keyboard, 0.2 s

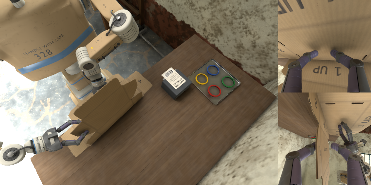R -263 621 76, 74 53 42, -55 10 83, 29, tips 0 -22 146, 0 23 147. L -192 743 212, 18 83 -53, 83 16 54, 29, tips 0 22 145, 0 -23 146. Base. Camera 1585, -3 93 36, 100 3 0

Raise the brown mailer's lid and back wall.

R> d26 f3 s26 i10 e8 j4 x1 L> z13 thumb 0 -1 1
